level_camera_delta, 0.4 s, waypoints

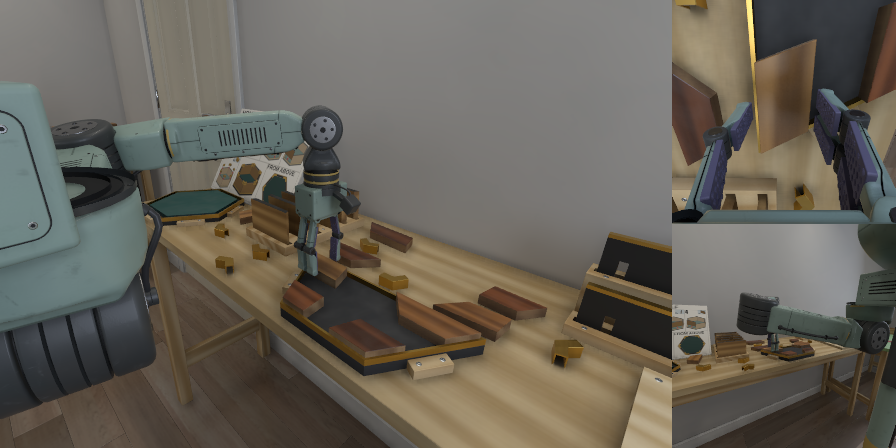R -22 326 626, 1 100 -1, -70 0 -71, 60. Camera 377, 1 38 93, 100 -2 0

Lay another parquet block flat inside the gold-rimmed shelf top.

R519475523500501500500
